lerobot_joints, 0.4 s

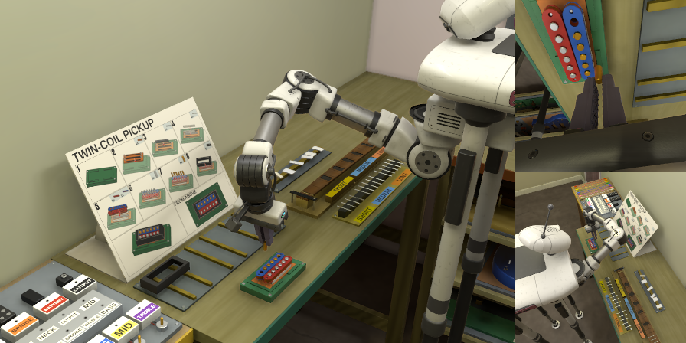R joints -12 110 -97 101 -66 100 15, 477 376 100, 3 -34 -94, 100 10 0, 7. Torso joints 661. Base. Camera -175 1440 910, 48 -75 -45, -83 -55 3
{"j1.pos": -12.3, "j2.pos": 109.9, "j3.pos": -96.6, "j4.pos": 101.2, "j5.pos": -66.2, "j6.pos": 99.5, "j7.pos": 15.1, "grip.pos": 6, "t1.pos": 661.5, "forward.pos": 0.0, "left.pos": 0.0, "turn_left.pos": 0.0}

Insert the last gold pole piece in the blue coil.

{"j1.pos": -19.4, "j2.pos": 107.4, "j3.pos": -99.4, "j4.pos": 94.4, "j5.pos": -66.0, "j6.pos": 98.4, "j7.pos": 20.3, "grip.pos": 0, "t1.pos": 661.5, "forward.pos": 0.0, "left.pos": 0.0, "turn_left.pos": 0.0}
